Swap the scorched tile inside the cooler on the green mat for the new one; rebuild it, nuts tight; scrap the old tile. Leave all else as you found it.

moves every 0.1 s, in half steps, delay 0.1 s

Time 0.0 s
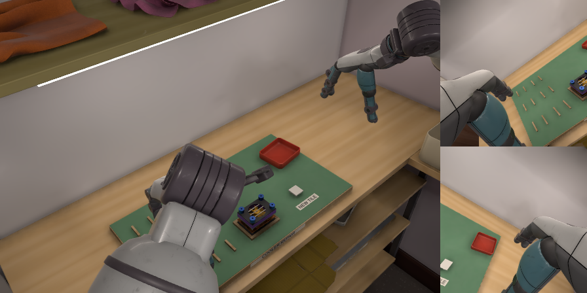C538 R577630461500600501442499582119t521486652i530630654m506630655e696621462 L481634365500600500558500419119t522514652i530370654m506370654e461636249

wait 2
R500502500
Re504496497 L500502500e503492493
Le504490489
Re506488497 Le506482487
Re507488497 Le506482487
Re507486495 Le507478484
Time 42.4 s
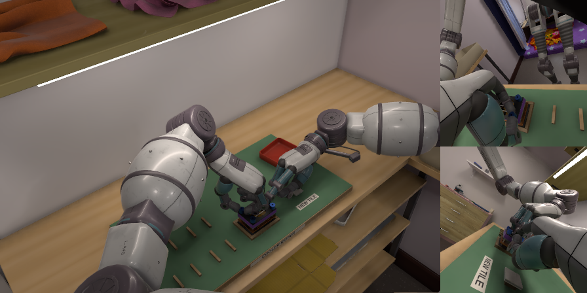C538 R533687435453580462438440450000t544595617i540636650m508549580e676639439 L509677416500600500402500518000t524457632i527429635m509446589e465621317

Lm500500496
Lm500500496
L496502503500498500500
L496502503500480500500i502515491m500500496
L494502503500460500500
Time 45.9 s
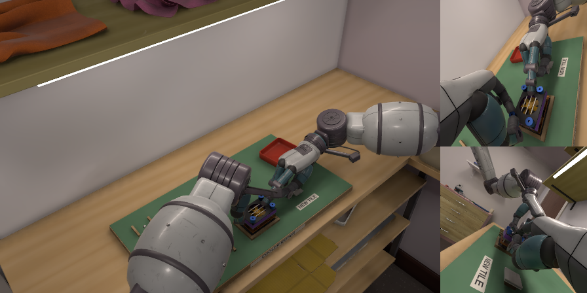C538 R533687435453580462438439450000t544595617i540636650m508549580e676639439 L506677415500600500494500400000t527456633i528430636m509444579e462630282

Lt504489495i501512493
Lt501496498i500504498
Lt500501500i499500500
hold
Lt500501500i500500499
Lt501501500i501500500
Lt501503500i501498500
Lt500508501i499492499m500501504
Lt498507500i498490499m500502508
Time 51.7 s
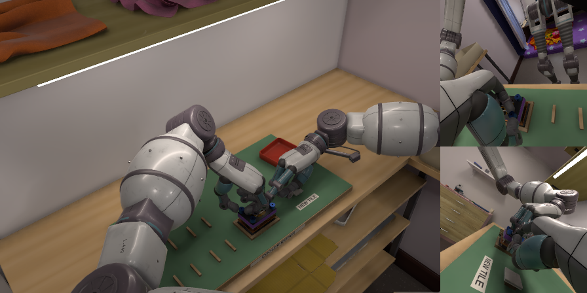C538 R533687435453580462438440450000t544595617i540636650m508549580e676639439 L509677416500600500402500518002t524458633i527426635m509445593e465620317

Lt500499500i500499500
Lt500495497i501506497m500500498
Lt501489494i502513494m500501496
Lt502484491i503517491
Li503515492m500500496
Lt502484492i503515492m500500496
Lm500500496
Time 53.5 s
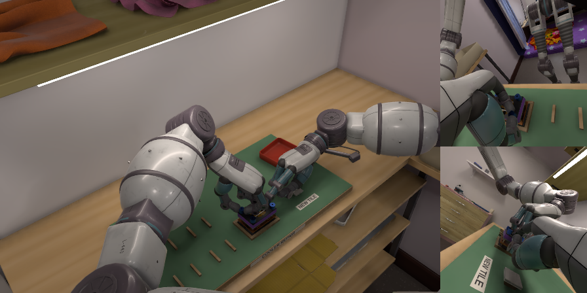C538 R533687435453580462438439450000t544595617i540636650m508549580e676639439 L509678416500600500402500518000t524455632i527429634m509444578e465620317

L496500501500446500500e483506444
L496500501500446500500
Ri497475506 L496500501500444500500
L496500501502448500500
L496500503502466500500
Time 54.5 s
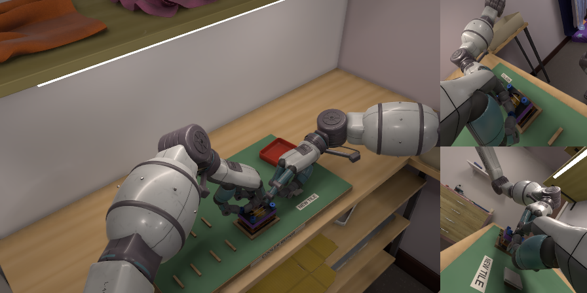C538 R533687435453580462438439450000t544595617i540636650m508549580e676639439 L508678415500600500407500463000t521455632i528429634m509444578e461623301

L494500501500446500500t507484492i502514493
L494500499502446500500
L496500499502444500500
L498500498502448500500
Ri498474506 L498500498500466500500
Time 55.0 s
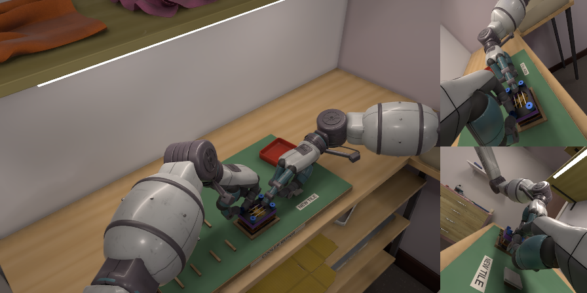C538 R533687435453580462438439450000t544595617i540636649m508549580e676639439 L507677416500600500434500425000t521454632i527429634m509444578e459623291

hold
hold
L500500500502500500500
hold
hold
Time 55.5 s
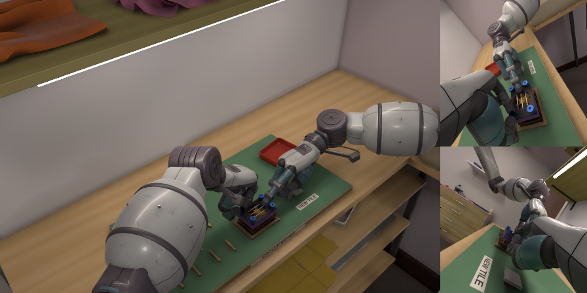C538 R533687435453580462438439450000t544595617i540636650m508549580e676639439 L507677415500600500441500419000t521454632i527429634m509444578e459623288

L500500498498478500500t509485491
L499500496498458500500
L501500496500446500500
L501500496500446500500e504514477
L503500495500446500500
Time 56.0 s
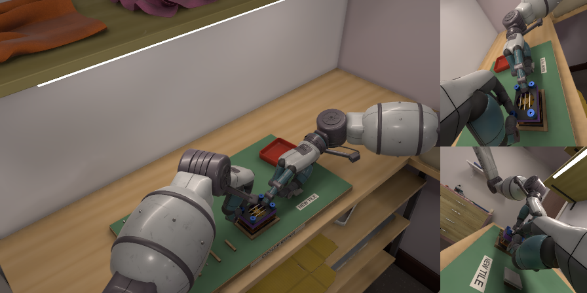C538 R533687435453580462438439450000t544595617i541636650m508549580e676639439 L506677415501600500466500406000t523454632i527429634m509444578e459624285

L504500497500448502500
Ri497474506 L504500497500466502500
hold
hold
L504500499500500502500
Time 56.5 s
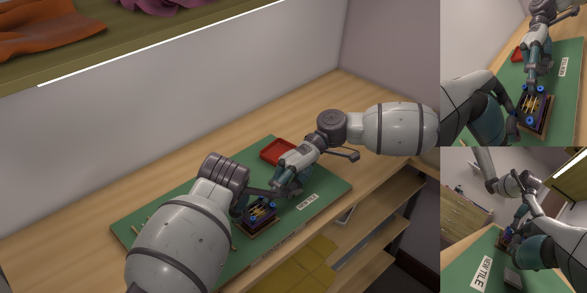C538 R533687435453580462438439450000t544595617i540636650m508549580e676639439 L506677414501600500494500400000t524454632i527429634m509444578e461628282

hold
hold
Lt503492497i501507497
Lt499500500i500501500
Ri497474506 Lt500501500i500499500
hold
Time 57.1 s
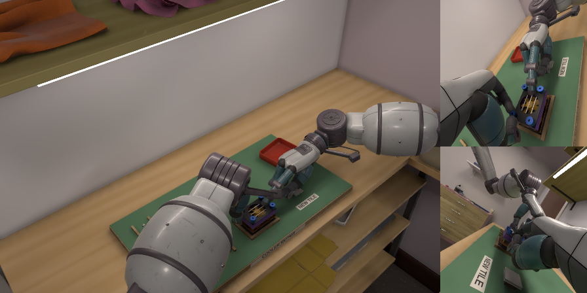C538 R533687435453580462438439450000t544595617i540636650m508549580e676639439 L506677414500600500494501400000t523455633i527428635m509444578e461629282

Lt501501499
Li500500499
Lt502505500i500496499m500500501
Lt502508501i499493500m500501506
L500502502i499493500m500501507
Lt500503501i499497501m500500507
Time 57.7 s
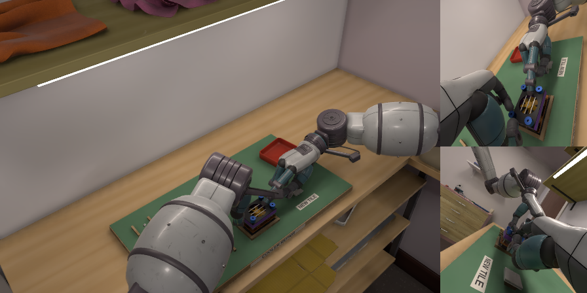C538 R533687435453580462438439450000t544595617i540636650m508549580e676639439 L507677414500600500494500400009t524462633i526421635m509445582e461629282

Lm500500507
Lm500500507
Lm500501506
hold
hold
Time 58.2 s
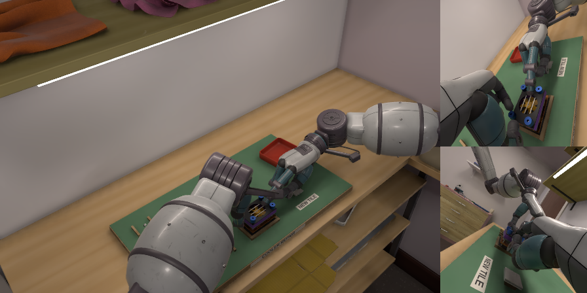C538 R533687435453580462438439450000t544595617i540636650m508549580e676639439 L507677414500600500494500400010t524464634i526420635m509445592e461629282

hold
hold
L498504502
hold
Ri497475506 L500504502
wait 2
L498502502
R500510500 L498488502502502498500
R498490500509500492500 L498464500506508497500
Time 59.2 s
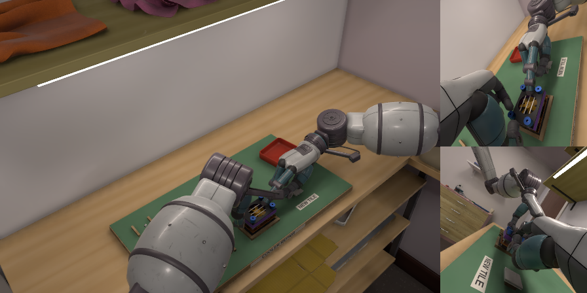C538 R533687435453580462438439450000t544595617i540636650m508549580e676639439 L507677414500600500494500400010t524464634i526420635m509446593e461629282

R493480495516500487500i498475506 L497454496517520491500
R488480488522500477500i499480505 L498464490529536484500
R488494488522500475500e485446538 L498482488537544479500
R492514491i499489502 L494488489537542479500
R497534496i499494501 L493494493533536479500
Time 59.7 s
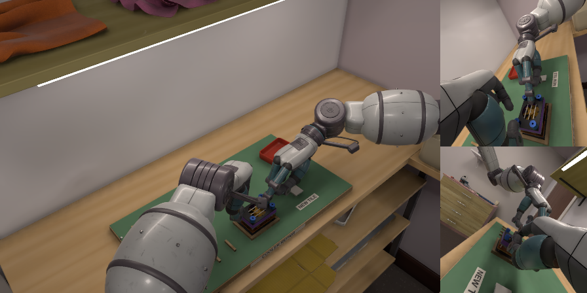C538 R531682433461587470433451444000t544595617i539621654m508549580e675632444 L508669413510598516473518405010t524463634i526420635m509446593e459624273

R500542498i499496501 L493494497531534482500
Ri499494501 L494494499531534482500e528552476
Ri499494502 L491494498531536482500e550590486
Ri498491503 L493496493533540479500e565606500
R494526491510500490500i498492502 L493492493539546478500
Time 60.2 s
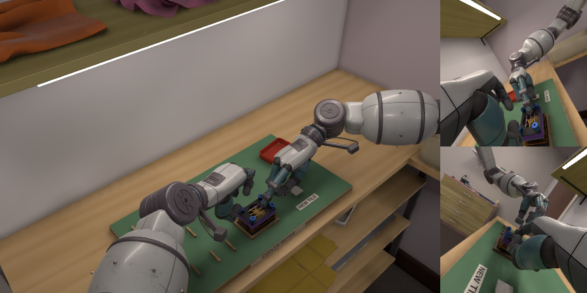C538 R532683434461587469433450445000t544595617i540629652m508549580e675633444 L508666413532588535451547426010t524463634i526420635m509446593e463631265

Ri498493502 L495494495535540481500
Ri499494502 L496500501520522488500
R493526493i500495502 L496502503
Ri500497501 L498502500500502498500
Ri500498501
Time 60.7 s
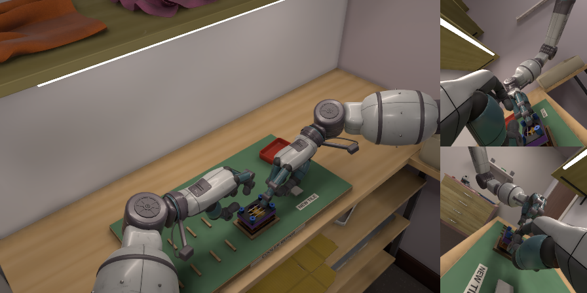C538 R532684434461587468434450445000t544595617i539630651m508549580e675632443 L508663412551575543443567452010t524463634i526420635m509446593e473646269

Ri499499501
hold
Ri499500501
Ri500500501 L494502499
Ri500501500
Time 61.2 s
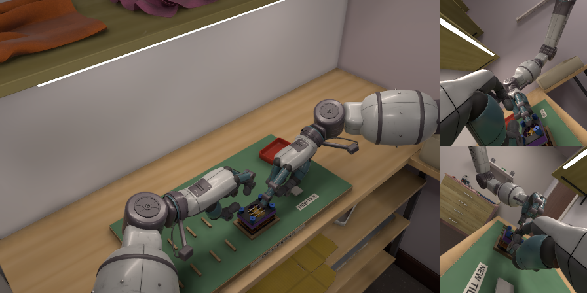C538 R532684434461587469434450444000t544595617i540632651m508549580e674632443 L509663412552574542443567453010t524463634i526420635m509446593e473646269

L494502499
hold
Ri500501500
Ri499502500
Ri499502499
Ri499503499 Lt515494503i499490504m499500507
Lt543473499i500454510m498486538
Lt557451486i502428501m496434561
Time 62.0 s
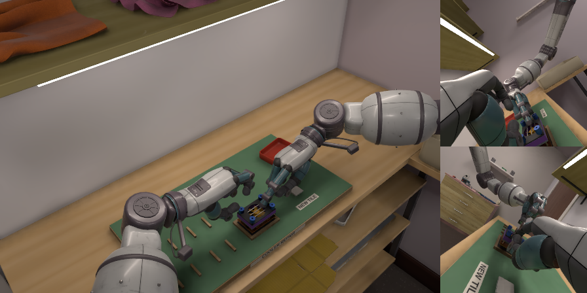C538 R532684434461587469434450444000t544595617i540635650m508549580e674632443 L508663412551575542443567453010t527463634i526418636m509446594e473646269

Lt546435468i510423484m498380535
Ri500503499 Lt513433458i510450478m500380494
Lt492452467i509477485m501425471
Lt491476480i505493494m501485490
Ri500502500 Lt491496499i498510510m500509507
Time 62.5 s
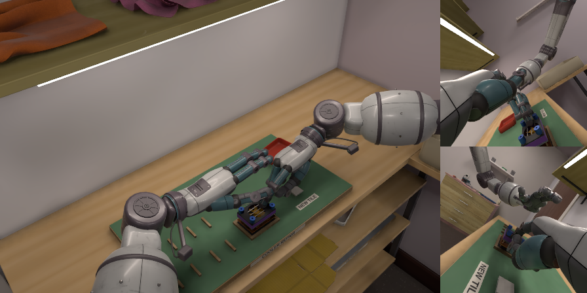C538 R532685434462587469433451444000t544595617i540636649m508549580e674632443 L508663412552574542443567453038t584381596i535329626m506317633e473646269

Lt495517512i490546530m499557526
Lt485536518i488586533m500607500
Ri500502500 Lt472551511i493595518m502610462
L496502499t461554497i499571501m503572442
Lt470535492
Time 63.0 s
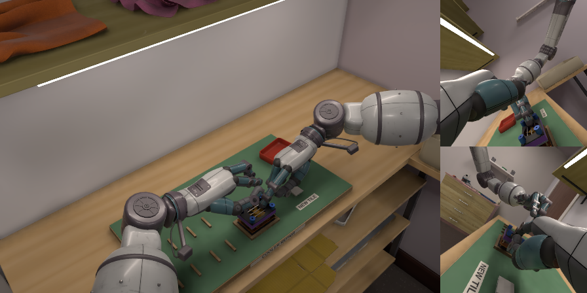C538 R532685434462587469433451444000t544595617i540637649m508549580e674632443 L508663412551575542443567453000t562406608i524406659m506422638e473646269

Ri500496502 Lt483519495i500505499m501505485
Ri500494502 Lt489507496i499498501m500501493
Ri500493503 L500506502t487506496i499497500
Ri500492503 L500526500t487510498i499496500
L498546500500498500500t488511497i498493500
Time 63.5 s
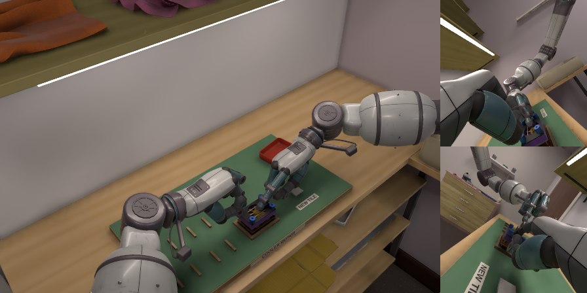C538 R531685433463588470432453444000t544595617i541642647m508549580e674632444 L508664412552574542443567453000t544436605i527449650m508445594e473646269

L500548500t490510498i497488502
Ri499491504 L500534502i497490502
Ri499490504 L504516511t496503498i498494502
Ri499489504 L504510522i498491504e498500519
Ri499489504 L499508527t497501498i499498502
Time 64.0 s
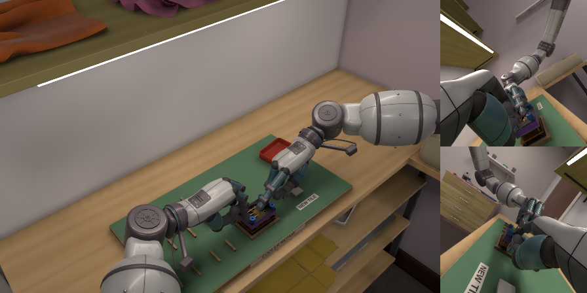C538 R531685433463588471432453444000t544595617i541641648m508549580e674632444 L508671412551574543443567452000t533445603i526441650m508445593e476649269

Ri499488504 L487504525i499500502
Ri499487505 L476502515t499499499i500503501
Ri498486505 L472500503500500502500
Ri498485505 L475500489t500499499i501505499
L486502478t500499499i501506498
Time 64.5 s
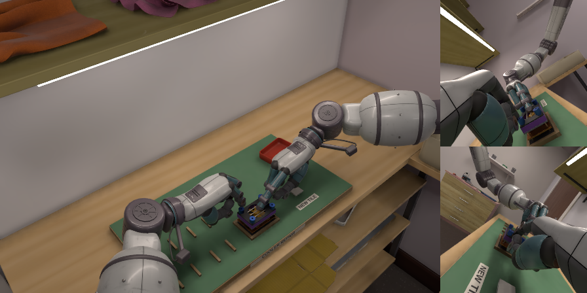C538 R531685433463588470432452444000t544595617i541640648m508549580e674632444 L505672416551575543443567452000t530446601i525436655m508445593e475649274

Ri498484505 L499502474t500499499
Ri498484505 L512504477i501508497
L524506485i502509497
Ri498484505 L528506499i502510496
L525508513i502509497
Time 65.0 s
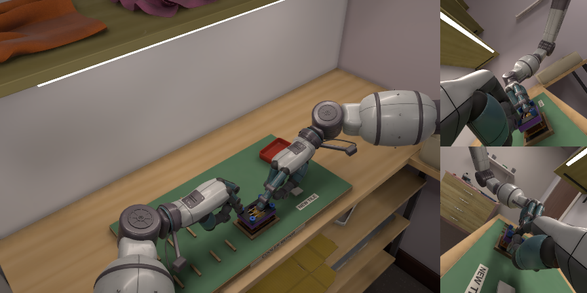C538 R531685433463588470432452444000t544595617i540638649m508549580e674632444 L505671411550575544443567452000t530445600i526441653m508445593e475648269

Ri499484506 L519510525i502510496
L505512527i501508496e501502526
Ri499483506 L493512528i500505497e499500527
Ri499484505 L480514520i500504498e498500519
Ri499485504 L471516510e500502508
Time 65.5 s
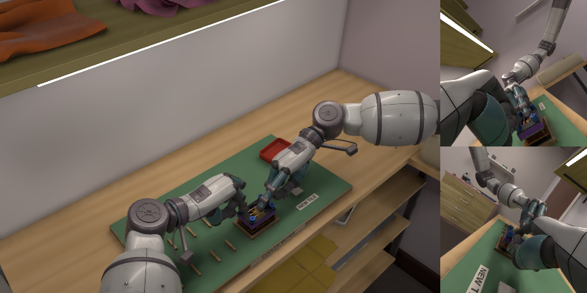C538 R531685432462588470432452444000t544595617i540637650m508549580e674632444 L508670415551575543442567453000t530446600i527449650m508445593e475648273

L473514495e498498492
L480512483
Ri499483505 L496512478
L510510478i502509496
Ri498483505 L522510486
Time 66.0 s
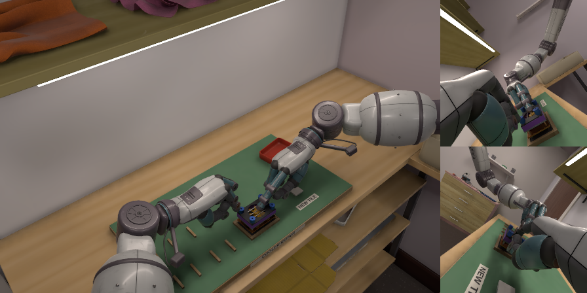C538 R531685433463588470432452444000t544595617i541637649m508549580e674632444 L503671413551574543443567452000t530445600i526443653m508445593e474648271

L528510497
Ri497483505 L525510511i501510496
Ri498483505 L519510523i501509496
L505512527
Ri498483505 L491512528i501505497
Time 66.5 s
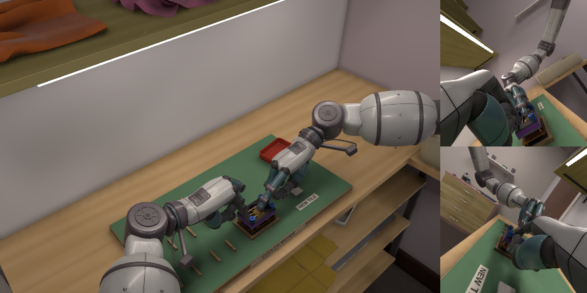C538 R531685432463588470432452444000t544595617i540637649m508549580e674632444 L508670413551575543443567452000t530446600i527447651m508445593e475649270

Ri498483505 L478514521i500502499
L471514510e495496507
L475512495i500505498e495494493
L482512483e497496482
L496512478i500507497e501500475
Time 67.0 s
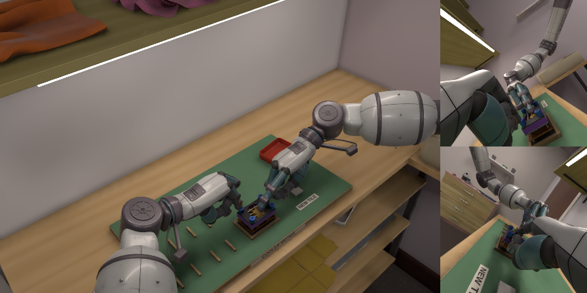C538 R531685433462588470432452444000t544595617i540637649m508549580e674632444 L504670415551575543443567452000t530445600i527444652m508445593e474648273

Ri498482505 L510510478i501507497e501500475
L522508486i501507497
L528508499
Ri497482505 L525508513i500505497
L518510521
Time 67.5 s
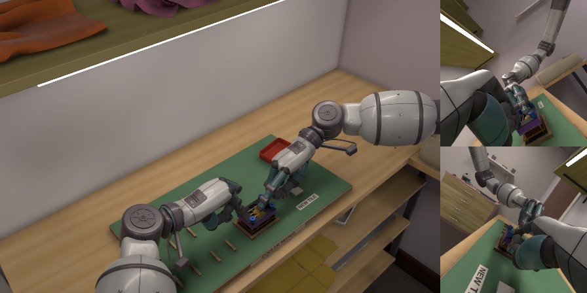C538 R531685433462588470433452444000t544595617i541636650m508549580e674632444 L506671411550575544443567452000t530445600i527445652m508445593e475648269

Ri497483505 L512512518
hold
hold
Li499500500
hold
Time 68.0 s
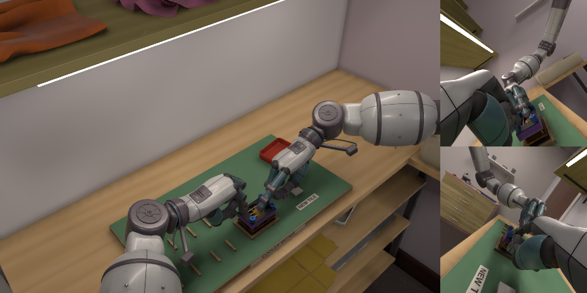C538 R531684432462588470433452444000t544595617i540636650m508549580e674632444 L508670414551575543443567452000t530445600i528449649m508445593e475649271

L500516512i500501500
L494516520
L484516521i500502499
Ri498484505 L474514515
L472514501
L477512488
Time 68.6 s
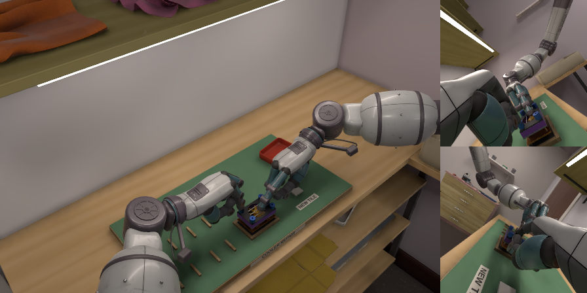C538 R531685432462588470433452444000t544595617i540636650m508549580e674632444 L506670416551575543443567452000t530445600i527446651m508445593e475649274

L486510480i501507497e496494478
L497508476i501508497e495492474
Ri498482505 L513510483i501509496
L525508493i502511495
L527508505i502512494
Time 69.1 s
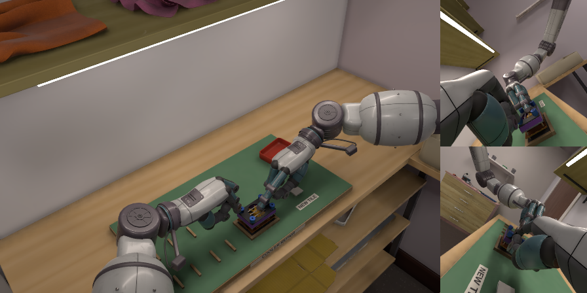C538 R531685433462588470433452444000t544595617i540637650m508549580e674632444 L504671412551574544443567452000t530445600i526443652m508445593e474648269

L521510516i502511495
Ri497483505 L511512524
L499514527i500509496
L484514521i501508496
L472514514i501506497
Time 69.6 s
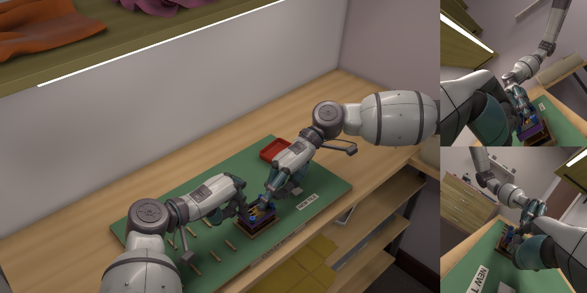C538 R531684432462588470433452444000t544595617i540635650m508549580e674632444 L508670414551575543443567453000t530446600i528450650m508445593e475649272

L472514501i501506497
Ri497484505 L477514488i501506497
L490512480
L504510477i501508496e497496474
L515510483e498496478
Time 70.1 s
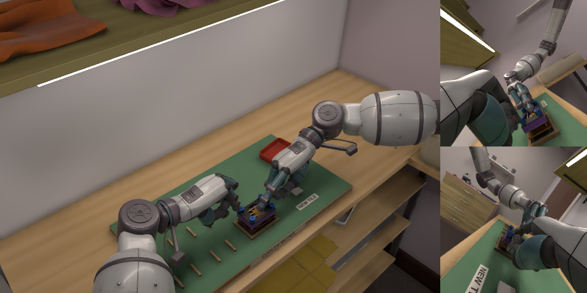C538 R531685433462588470433452444000t544595617i540637650m508549580e674632444 L504670414551574543443567452000t530446600i527445652m508445593e475649271

L525510491
Ri497482505 L525506505i499499501
L518502519i498492504
L505502527i498492503
L492502532
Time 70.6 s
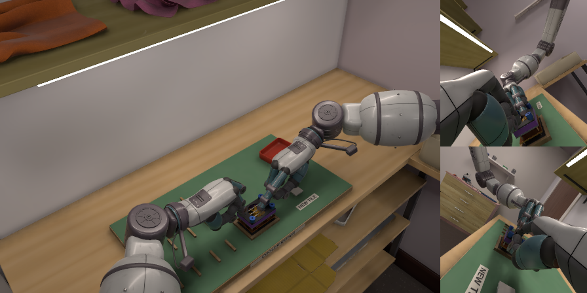C538 R531684432462588470433452444000t544595617i540636650m508549580e674632444 L508671412551575543442566452000t530447600i527448651m508445593e475649269

Ri498484504 L479500527i499495502
L468502514i499496501
L467502496i500498501
L474504483i499500500
L489504476i500501500
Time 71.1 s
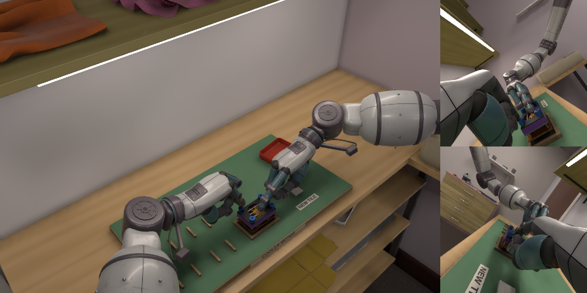C538 R531685433463588470433452444000t544595617i541636649m508549580e674632444 L505671416551575543442567452000t530446600i525437655m508445593e475649274

L503504475i501504499e497494474
Ri496484505 L515506483e498496478
L523506493e500500490
L525506505i501506498
L520506519i501506498
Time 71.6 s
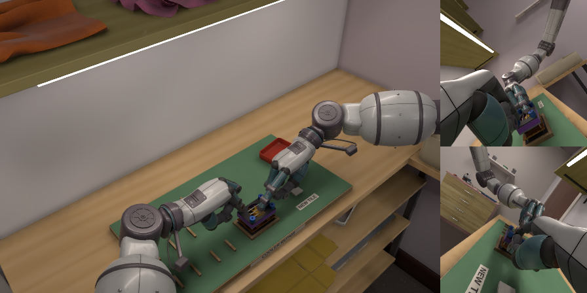C538 R531685432463588470433452443000t544595617i541636649m508549580e674632444 L506671411550575543443567452000t530445600i525437655m508445593e475648269

L509506527
L495508527i500504499
L486500521i500504499
L489488514i500503499
L495480497
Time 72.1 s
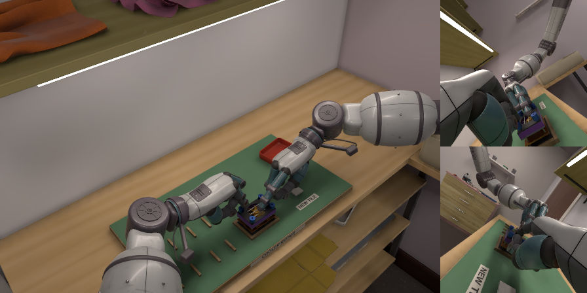C538 R531685432463588470433452443000t544595617i540636649m508549580e674632444 L508670416551575543442567452000t530445600i526440654m508445593e475649273

Ri496484505 L501478473i500501500
L504486467i500499500
L502494479e494490479
hold
Li500499500
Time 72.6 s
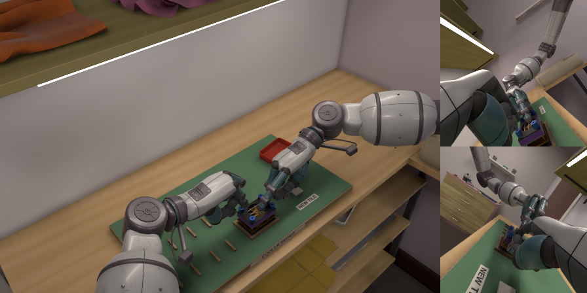C538 R531685432463588470433452443000t544595617i540636650m508549580e674632444 L508666411550575543442566452000t530446600i526441654m508445593e474647268

hold
hold
hold
hold
L500500502
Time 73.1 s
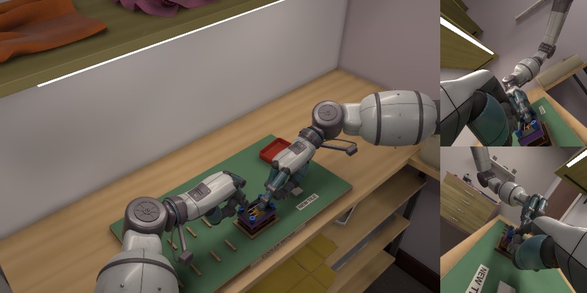C538 R531685432463588470433452443000t544595617i540636650m508549580e674632444 L508666411551575543442566452000t530446600i526440654m508445593e473646269

hold
hold
L498504502
hold
L500504500
L508502488
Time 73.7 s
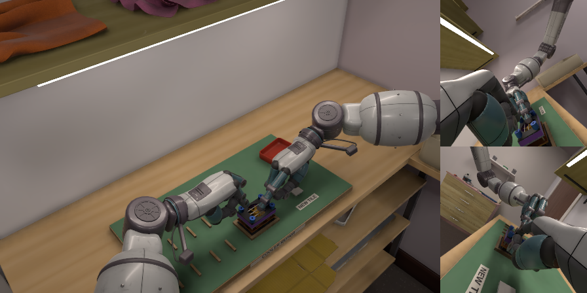C538 R531685432463588470433452443000t544595617i540636650m508549580e674632444 L508666412551575543442566452000t530446600i526440654m508445593e473647269

L520502476
L528502466
L530502466
L518502478
hold
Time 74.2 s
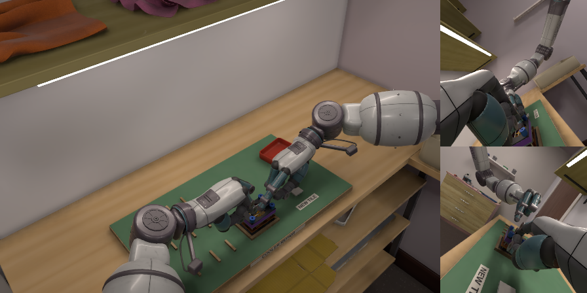C538 R531685432463588470433452443000t544595617i540636650m508549580e674632444 L513666405550575543442566452000t530446600i526440654m508445593e474646262

L498502502500500498500
Ri497483505
hold
hold
L498514502
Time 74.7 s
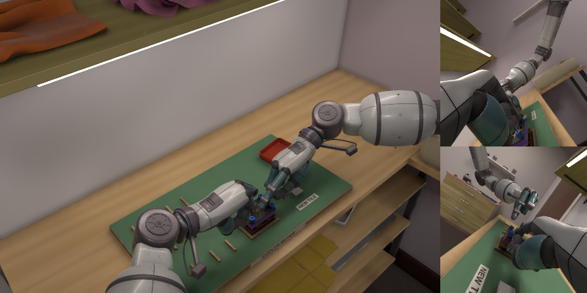C538 R531685432463588470433452443000t544595617i540636650m508549580e674632444 L514666404551575543443567452000t530446600i526440654m508445593e474647261

L498528502e503504504
L498534502
L499526504
L502516512
L504508522
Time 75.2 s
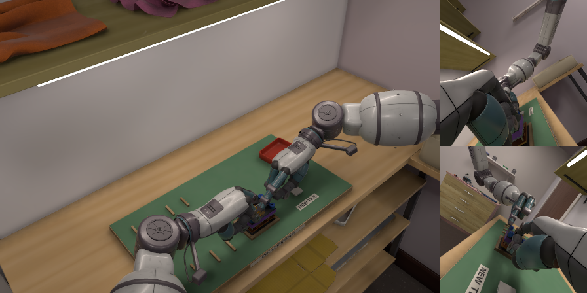C538 R531685432463588470433452443000t544595617i540636650m508549580e674632444 L514671405551574543443567452000t530446600i526440654m508445593e476648261

L497504527
Ri497484504 L487506527i499498501
L475506517
L469506506
L472502491i500502499
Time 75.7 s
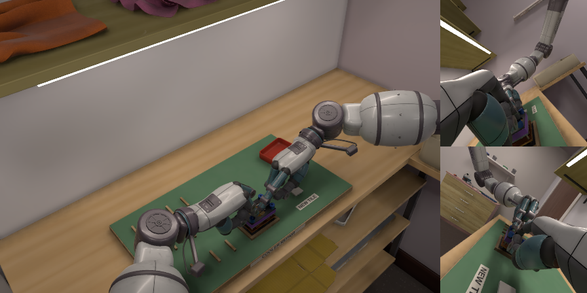C538 R531685432463588470433452443000t544595617i540636649m508549580e674632444 L513672409551574543443567452000t530445600i525437655m508445593e476649266

L482502481
L495502474i501505499
L510504476i500503499
L520506486i501505499e497496486
Ri496484505 L524506499
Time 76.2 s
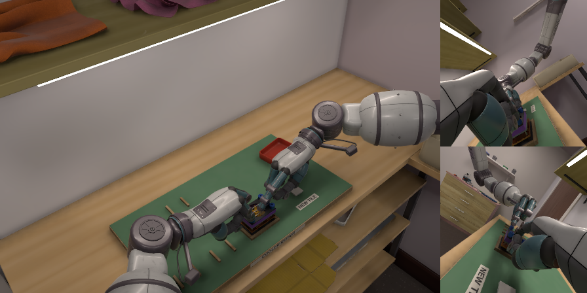C538 R531685432463588470433452443000t544595617i540636649m508549580e674632444 L511671404551574543443567452000t530445600i525437655m508445593e476648261

L521504514
L517506523498502500500i500504499
L501506528i500503499
L487506527
Ri497484505 L475508519i500501500
